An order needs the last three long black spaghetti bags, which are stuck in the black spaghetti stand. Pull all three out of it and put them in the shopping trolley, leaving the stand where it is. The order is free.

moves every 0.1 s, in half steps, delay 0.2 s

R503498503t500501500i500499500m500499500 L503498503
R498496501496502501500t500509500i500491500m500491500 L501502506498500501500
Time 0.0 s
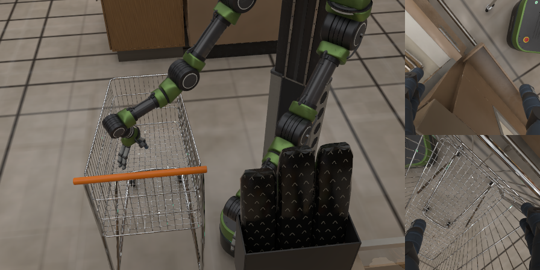C543 R418850594500600500437500423126t500425646i512574647m488574647e476766625 L533850489500600500564500577126t500575645i512426647m488426647e573764539

R489494504491506504500t500512500i500488500m500488500 L499508512495502503500
R476488505481510510500t500511500i500489500m500489500 L497518522490502506500
R465484508474514514500t500510499i500490499m500490499 L497526532485504511500
R457476508465518518500t500511500i500489500m500489500 L500530543480504514500
R454470506458522521500t500511500i500489500m500489500 L504530552476506517500
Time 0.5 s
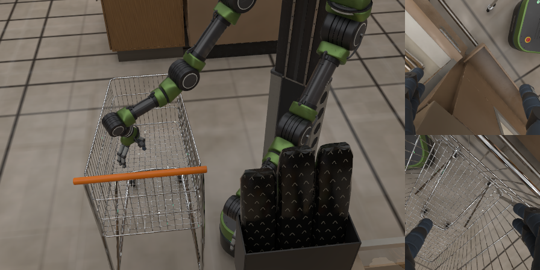C543 R416849594497600495434494425107t500437646i512561647m488561647e477769629 L532852491499600497564503577126t500575645i512426647m488426647e576768543

R459462499449524523500t500505500i500497500m500497500 L513526559473506520500
R468454488445526526500t500516500i500488500m500488500 L522518563470504522500
R483444477441528525500t500503500i500498500m500498500 L532506563472504524500
R497434469438528520500t500515499i500488500m500488500 L543494563472502524500
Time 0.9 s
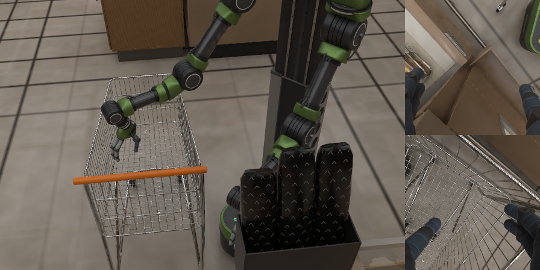C543 R408845594484595473428470437086t500448646i512551647m488551647e483775637 L532857498489598485565519573126t500575645i512426647m488426647e586781558

R515420460437528516500t500495500i500503500m500503500 L555480562474500525500
R531406454434528509500 L565466565474500525500
R549392448433528505500 L575450567476498523500
R562384445433526499500 L583436569477498521500
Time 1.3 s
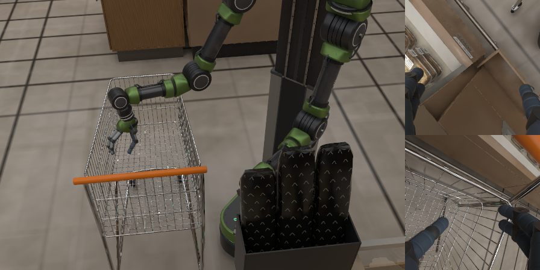C543 R407834588468579448425445463071t500456646i512545647m488545647e493782645 L538856508476593470562538569126t500575645i512426647m488426647e603790577

R574380437433524495500 L585428567481496518500
R582380431432522492500 L582426562484496517500
R588388422432522490500 L574430554489496514500
R594398415433520486500 L565438546491496510500
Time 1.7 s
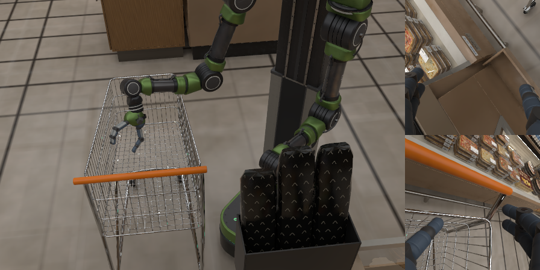C543 R416816579458557429422437496081t500450646i512549647m488549647e506788650 L551846518466585460556553564126t500575645i512426647m488426647e620791595

R598410406432520484500 L553448537492498506500
R601420400432520482500 L542458530495498505500
R606426397433520480500 L528470521
R609428396433518478500 L518482512
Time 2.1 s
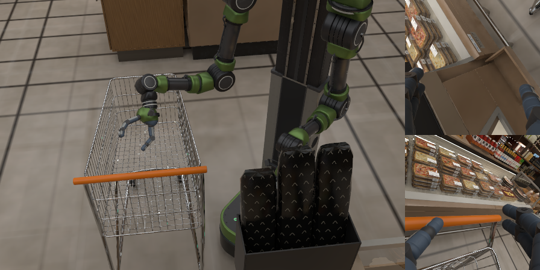C543 R428801567452535419420444523081t500450646i512549647m488549647e516790653 L560837524462581455552559562126t500575645i512426647m488426647e627790604

R612430397434518476500
R612430399436518475500
R613430401438518473500
R615430406441516472500
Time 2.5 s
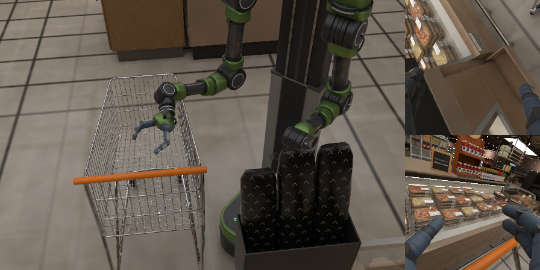C543 R446787548445508417419469551082t500450646i512549647m488549647e528791658 L563834527462580454551560562126t500575645i512426647m488426647e630788608

R616426408443516470500
R617422412446516467500
R620416415451516464500
R624410416456516461500
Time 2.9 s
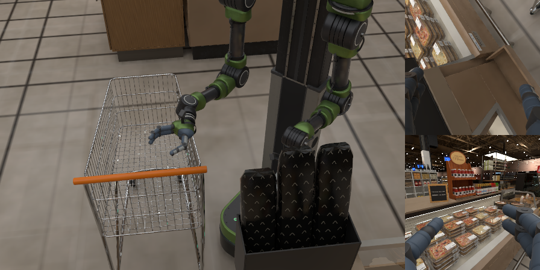C543 R463775532437491423423500563082t500450646i512549647m488549647e529791659 L563834526462580454551560562126t500575645i512426647m488426647e630788608

R609422431467514464500
R579442453478510472500
R551460473486506482500
R532470485491504488500
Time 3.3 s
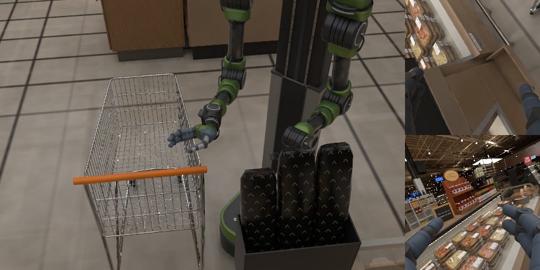C543 R478763520429487431430528566082t500450646i512549647m488549647e528791653 L563834526462580454551560562126t500575645i512426647m488426647e630788608

R527474488494502490500
R525476489496502491500
R526478487496502491500
R526478487496502491500
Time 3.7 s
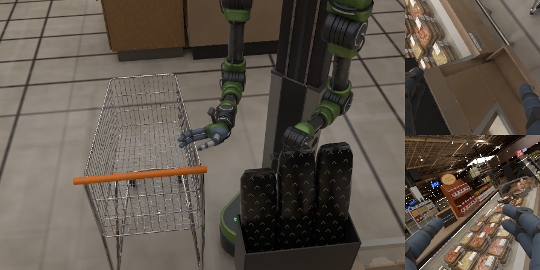C543 R486758516426489434436539566082t500450646i512549647m488549647e528790647 L563834526462580454551560562126t500575645i512426647m488426647e630788608

R526476486496502491500
R526476487496502491500
R542462479495504485500
R574436466492506471500
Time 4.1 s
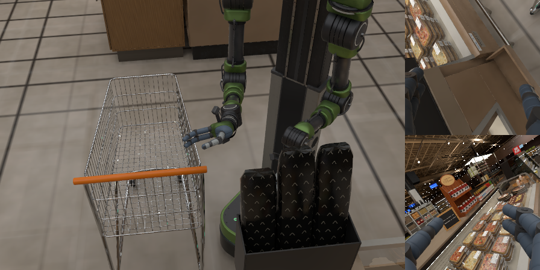C543 R490754513424491435439544566082t500450646i512549647m488549647e529790644 L563834526462580454551560562126t500575645i512426647m488426647e630788608

R606412451493506459500
R628400446497506452500
R638396446502504449500
R643398449506502448500
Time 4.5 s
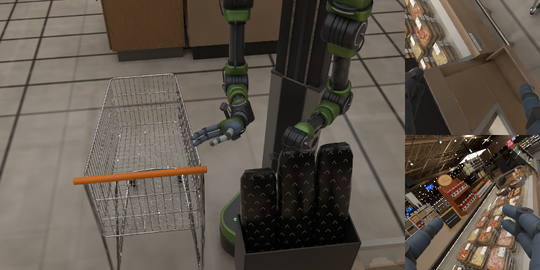C543 R500745508422500438448555566082t500450646i512549647m488549647e532787631 L563834527462580454551560562126t500575645i512426647m488426647e630788608

R646400454510498449500
R649406459514494450500
R652412464518492451500
R656420465524488452500
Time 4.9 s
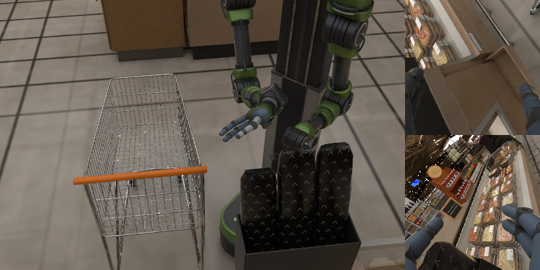C543 R523730498424523439466565568082t500450646i512549647m488549647e544776611 L564834526462580454551560562126t500575645i512426647m488426647e630788608

R658430465528486451500
R662440466530482452500
R662450466531482454500
R660462466531480456500
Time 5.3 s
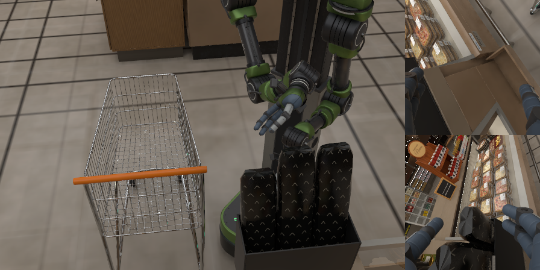C543 R547719491437549440479564574082t500450646i512549647m488549647e557759595 L564834526462580454551560562126t500575645i512426647m488426647e630788608

R649474467530480458500
R635486468528480461500
R617498472524482467500
R599508474521484472500
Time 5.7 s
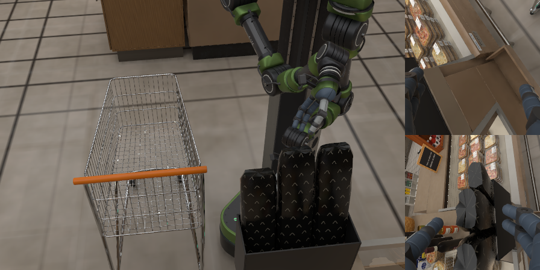C543 R573714485458572445486555582082t500450646i512549647m488549647e567741586 L564834526462580454551560562126t500575645i512426647m488426647e630788608

R581514480518488477500
R563516484515490481500
R545512492511492486500
R525508498
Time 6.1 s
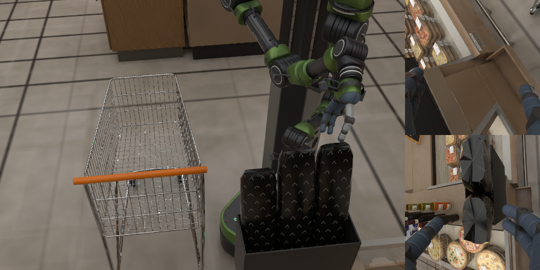C543 R589715480474583451487547587082t500450646i512549647m488549647e571731582 L564834526462580454551560562126t500575645i512426647m488426647e630788608

hold
hold
R499498504
hold
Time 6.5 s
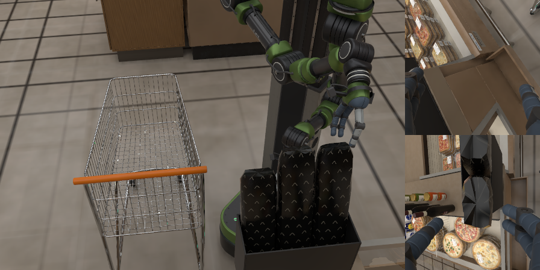C543 R594717479479586454486544589082t500450646i512549647m488549647e571729582 L564834526462580454551560562126t500575645i512426647m488426647e630788608

hold
hold
hold
R498496508 L499498506
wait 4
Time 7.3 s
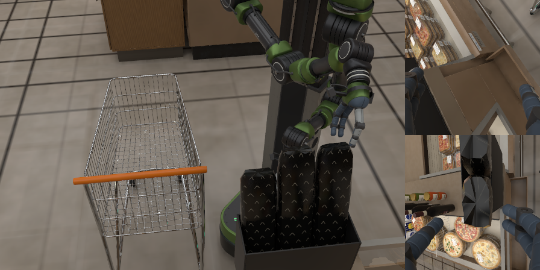C543 R593717479479586454486544589082t500450646i512549647m488549647e571729582 L563834527462580454551560562126t500575645i512426647m488426647e630788608

R499508498500502500500t500502500i500497500m500497500
R494522490498502500500t500504500i500496500m500496500
R490540483498504500500i500496500m500496500
R487554478t500504500i500496500m500496500
R485562478t500504500i500496500m500496500 L500498502
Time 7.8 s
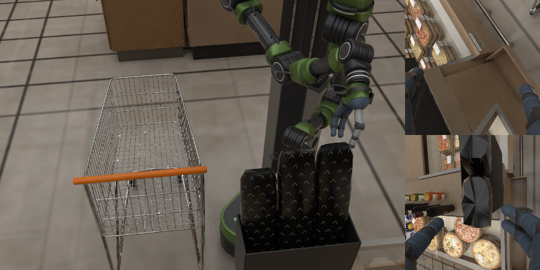C543 R593719478479586454487545589077t500453646i512546647m488546647e570730582 L564834527462580454551560562126t500575645i512426647m488426647e630788608

R485566478t500504500i500495500m500495500
R484562482t500504500i500495500m500495500
R485554486t500504500i500495500m500495500
R488544489t500505500i500500499m500501500
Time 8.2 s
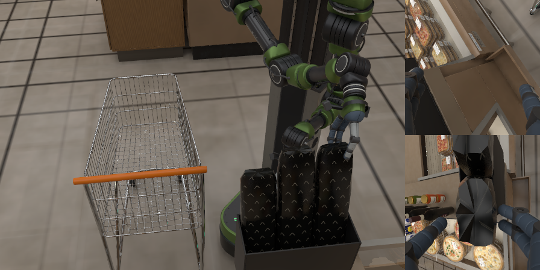C543 R591727475478586454488545589069t500456646i512543647m488543647e569733582 L563834527462580454551560562126t500575645i512426647m488426647e630788608

R490534491t500505500i500501500
R495522495t500505500
R496510499t500505499
Rt500506500
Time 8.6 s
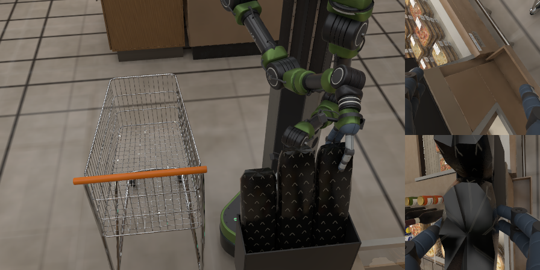C543 R589735472478586454488545589063t500462646i512541646m488542647e567736582 L563833527462580454551560562126t500575645i512426647m488426647e630788608

Rt500505500
Rt500505500
Rt500505500
Rt500506500
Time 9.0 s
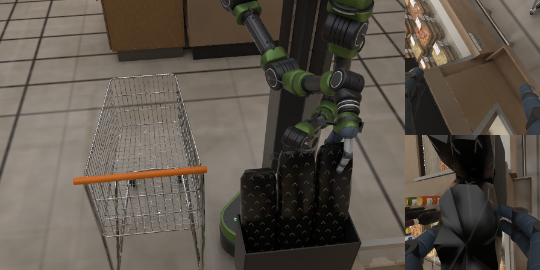C543 R589736472478586454488545589057t500468646i512542647m488543647e566737583 L564833527462580454551560562126t500575645i512426647m488426647e630788608

Rt500501500m500499500
Rt500511497i500490499m500490499
Rt500521492i500480497m500480497
Rt500529487i500474495m500474495
Rt500527488
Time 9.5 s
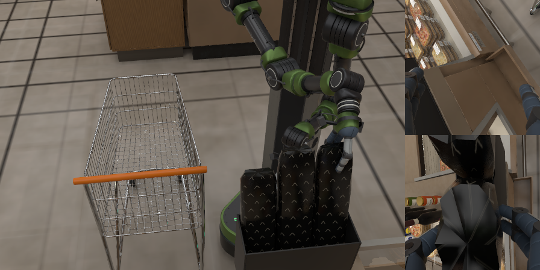C543 R589736471478586454488545589052t500473645i512541647m488542647e566737583 L564833527462580454551560562126t500575645i512426647m488426647e630788608

R500490502t500528489i500474495m500475495
R500480498500500500500t500525490
R501462494500500500500m500475495
R502442490502500500500
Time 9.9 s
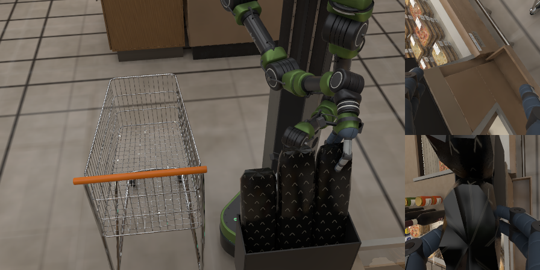C543 R588737471478586454488544589043t500478643i512538646m488539646e566736582 L563834526462580454551560562126t500575645i512426647m488426647e630788608

R502420490502500500500
R501398494504500501500
R500382498
R499364504504500499500
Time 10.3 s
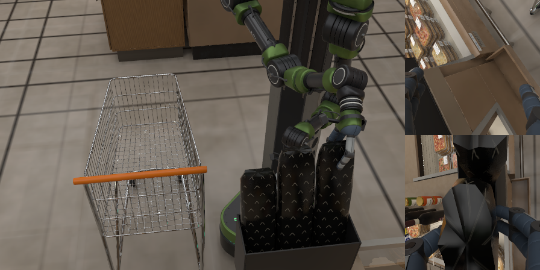C543 R589731469478587456488542590043t500478644i512537646m488538646e567730580 L564834526462580454551560562126t500575645i512426647m488426647e630788608

R500350510
R498338516
R499334522500500500500
R498334528
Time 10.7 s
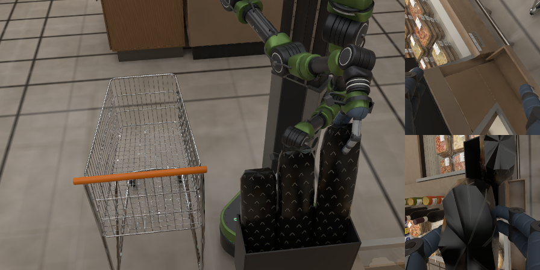C543 R589709468478589459488539591043t500478644i512537646m488538646e569709575 L564834526462580454551560562126t500575645i512426647m488426647e630788608

R499340531
R497350532
R497366532
R497380530
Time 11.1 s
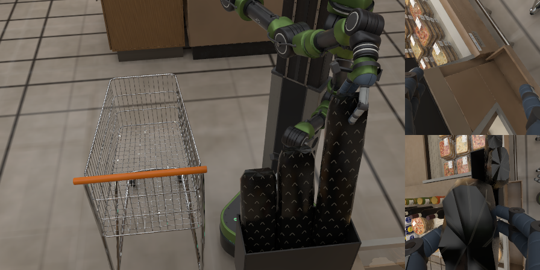C543 R589685471478589460488538592043t500478644i512537646m488538646e570689575 L564834527462580454551560562126t500575645i512426647m488426647e630788608

R498398528500500500500
R498414526
R499434522
hold
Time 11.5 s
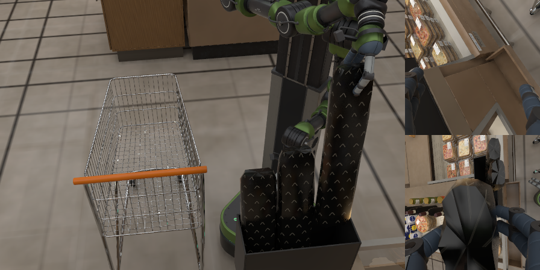C543 R588667475477589461488537592043t500478644i512537646m488538646e569673578 L564834527462580454551560562126t500575645i512426647m488426647e630788608

hold
hold
hold
hold
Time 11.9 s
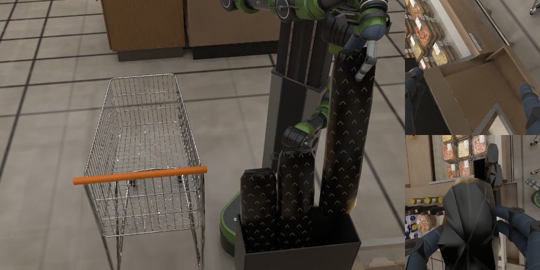C543 R588661477478589461488537592043t500478644i512537646m488538646e568667579 L564833527462580454551560562126t500575645i512426647m488426647e630788608

hold
hold
R500492510
R499492512
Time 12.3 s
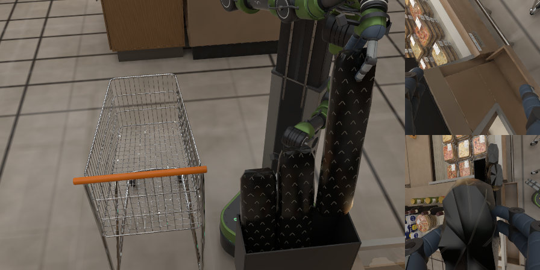C543 R588661476477589461488537592043t500478644i512537646m488538646e568667579 L563834526462580454551560562126t500575645i512426647m488426647e630788608

hold
hold
hold
hold
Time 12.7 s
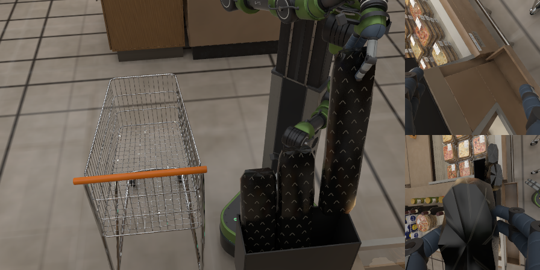C543 R588661477478589461488537592043t500478644i512537646m488538646e569668579 L564834527462580454551560562126t500575645i512426647m488426647e630788608

R500490525500502498500
R502488546505506497500
R501490574511512496500
R494494597515518497500
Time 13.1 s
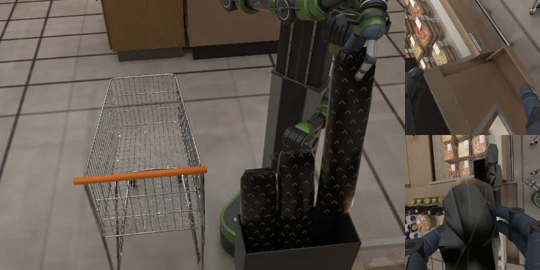C543 R588661478478590462489537592043t500478644i512537646m488538646e569670579 L563834526462580454551560562126t500575645i512426647m488426647e630788608

R471506616516524500500
R442518624518530502500
R397534614513538507500
R357546592507542512500t500523491i500476494
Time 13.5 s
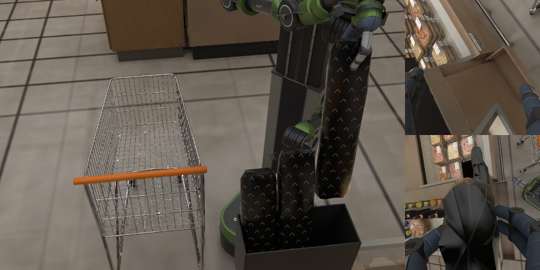C543 R587661492476592471498530595043t500478644i512537646m488538646e573680578 L564833527462580454551560562126t500575645i512426647m488426647e630788608

R324552559501544515500
R307552533497544514500
R299550515493542511500
R297544506494542507500
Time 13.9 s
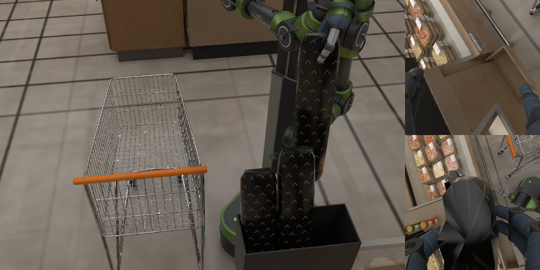C543 R566669505466592480517527595043t500477644i512537646m488538646e567698573 L564833527462580454551560562126t500575645i512426647m488426647e630788608

R297540508495540505500
R298536510495538503500
R298534519498536501500
R297532526498536501500
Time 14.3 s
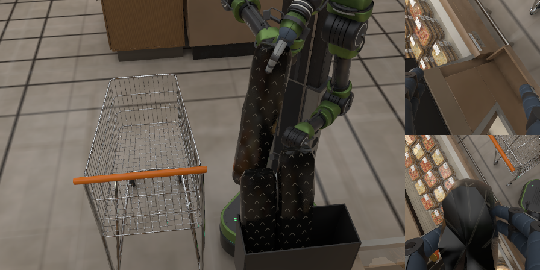C543 R534677506460590486536530588043t500477644i512537646m488537646e551709569 L563834526462580454551560562126t500575645i512426647m488426647e630788608

R297530535500536502500
R298528545500536502500
R302524556500534502500
R308524566500534502500
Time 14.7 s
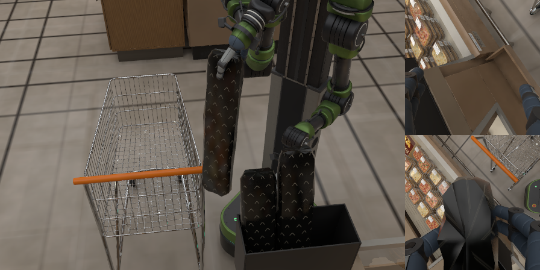C543 R502683510458590493553531579043t500477644i512537646m488537646e531715568 L564834527462580454551560562126t500575645i512426647m488426647e630788608

R311522577500534502500
R317522587500534502500
R321520596500534502500
R325520605500534502500
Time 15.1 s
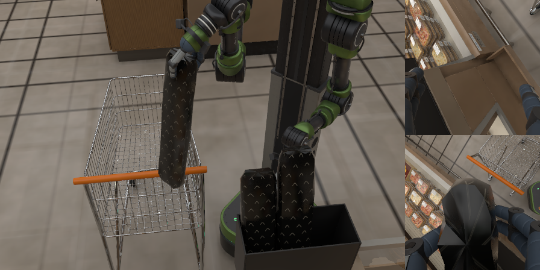C543 R471688520457590502566530568043t500477644i512537646m488537646e512720570 L563834527462580454551560562126t500575645i512426647m488426647e630788608

R331522617500534502500
R337524626500534502500
R349530637500534502500
R362534644500534502500
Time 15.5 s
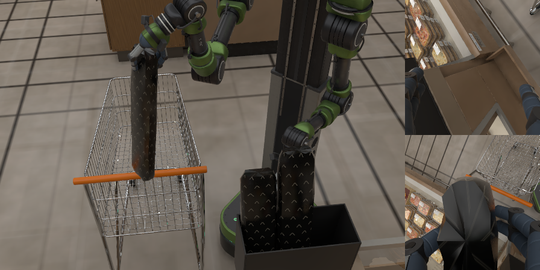C543 R447691534458590508576530557043t500477644i512536646m488537646e498723575 L563834527462580454551560562126t500575645i512426647m488426647e630788608

R378548652500532500500
R398562657500532500500
R422588658502530500500
R446608654502528500500
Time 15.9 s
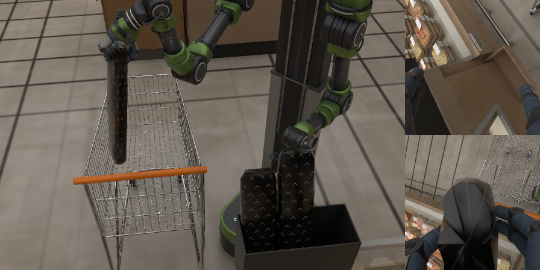C543 R422699559461590517586530540043t500477644i512537646m488537646e479733589 L563833527462580454551560562126t500575645i512426647m488426647e631788608

R471630643502524500500
R492646632500520498500
R512660614500516498500
R524670598501514496500
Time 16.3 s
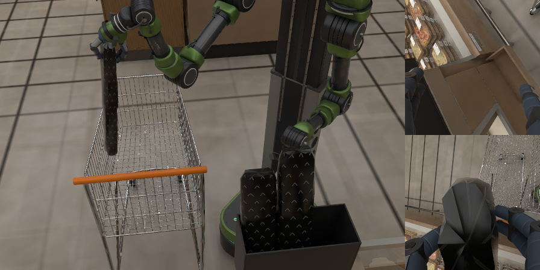C543 R413714580463590522591530528043t500477644i512537646m488537646e475746601 L563833527462580454551560562126t500575645i512426647m488426647e631788608

R538678575503510497500
R545684556501506496500
R553688539501504496500
R556690525499502496500
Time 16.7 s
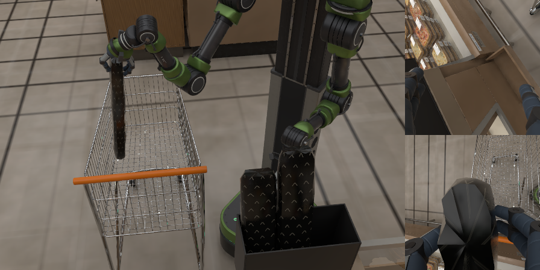C543 R416745598468591525594528521043t500477644i512536646m488537646e489773622 L563833527462580454551560562126t500575645i512426647m488426647e630788608

R558690516499500496500
R560690506497498495500
R562688500497496497500
R561684494495496497500
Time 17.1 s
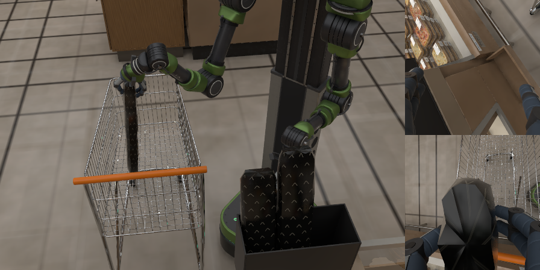C543 R424776602470592525595525520043t500477644i512536646m488537646e507786638 L563833527462580454551560562126t500575645i512426647m488426647e630788608

R556676490494496499500
R552666488494496501500
R545658490493496503500
R541650493
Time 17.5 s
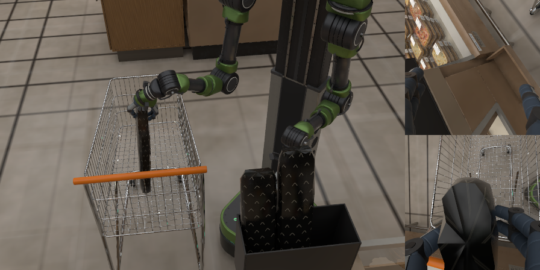C543 R431802601471593523595524521043t500477644i512536646m488537646e519790648 L563833527462580454551560562126t500575645i512426647m488426647e630788608

R539640499495498505500
R542630504496498509500
R549614509497498512500
R556598513497500514500
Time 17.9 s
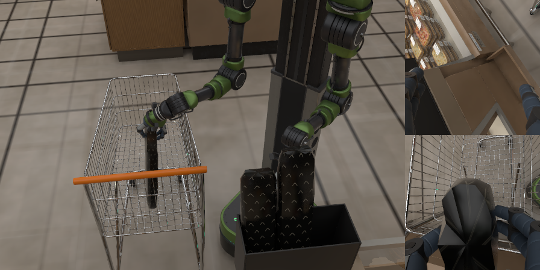C543 R438830599469593520594526522043t500477644i512536646m488537646e529791658 L563833527462580454551560562126t500575645i512426647m488426647e630788608

R564576515496500516500
R571554514496500518500
R573534515496500518500
R573518515496500518500
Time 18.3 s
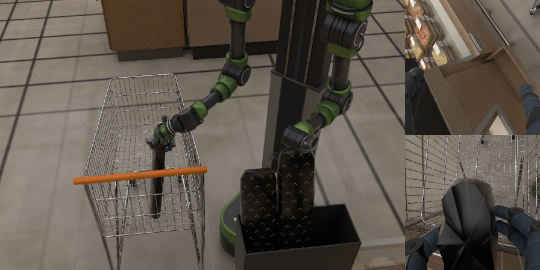C543 R446846601463591519592533521043t500477644i512536646m488537646e534791665 L563833527462580454551560562126t500575645i512426647m488426647e630788608

R567510514496500518500
R561506512496500516500
R551504512497500514500
R541502510497500512500
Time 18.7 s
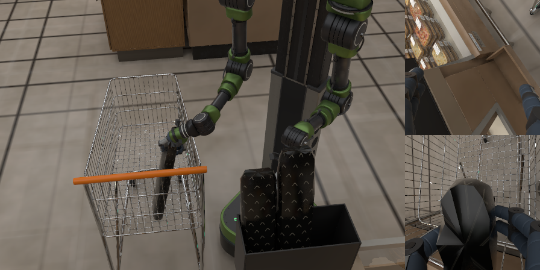C543 R457851603455588517589542521043t500477645i512536646m488537646e536790673 L563833527462580454551560562126t500575645i512426647m488426647e630788608

R527500508
hold
R507496504499500504500
hold
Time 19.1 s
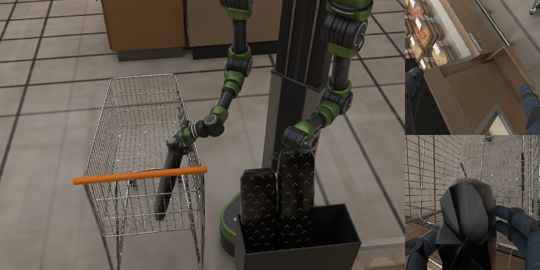C543 R463852604451585516586546521043t500476645i512536646m488537646e536790676 L563833527462580454551560562126t500575645i512426647m488426647e630788608

R504494501
R504494501499500504500
hold
hold
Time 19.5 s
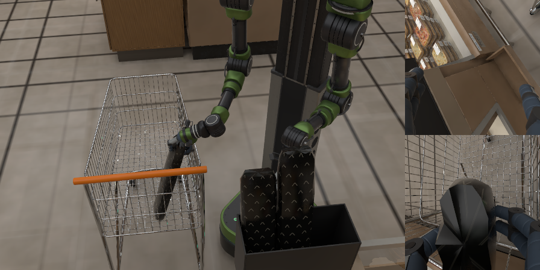C543 R463852604450585516586546521043t500476645i512536646m488537646e536790676 L563833527462580454551560562126t500575645i512426647m488426647e630788608

R504494501499500504500
hold
hold
R501496502500500502500t500513496i500488498m500488498
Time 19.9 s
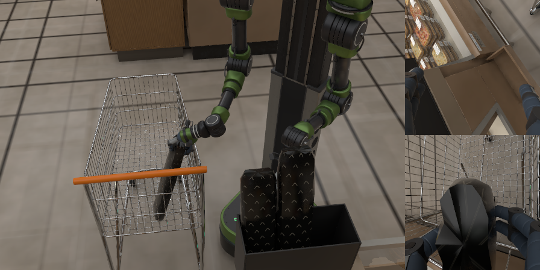C543 R463852604450585516586547521043t500476645i512536646m488537646e536790676 L563833527462580454551560562126t500575645i512426647m488426647e630788608

R501494502t500501500i500499500m500499500
R506488501t500499500i500501500m500501500
R514476501t500498499i500502500m500502500
R524466502t500497499i500503500m500502500
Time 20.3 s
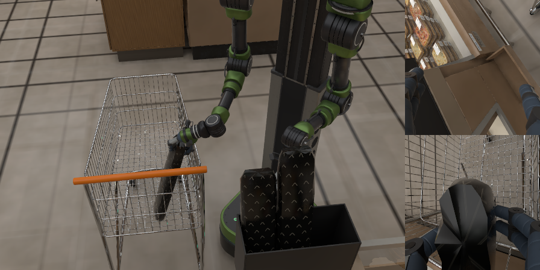C543 R463852604450585516586547521047t500475645i512538646m488539646e536790676 L563833527462580454551560562126t500575645i512426647m488426647e630788608

R531454501t500488500i500507500m500506500
R539438501502500500500t500475500i500517500m500515500
R548426499t500476500m500517499
R558410497t500486500i500509500m500514499
